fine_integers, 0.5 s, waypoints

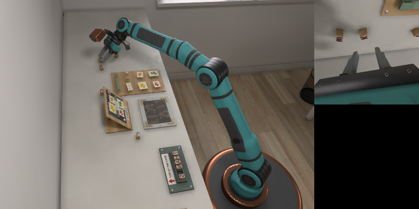R 934 -505 906, 58 32 -75, -48 88 0, 44. Base. Camera 656 699 1907, -4 -66 -75, -100 -4 8
93395,-50465,90560,-6065,23589,2262,4390,0,0,0

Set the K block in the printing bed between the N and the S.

94162,-50141,85151,-6064,23591,2260,4390,4,-16,1
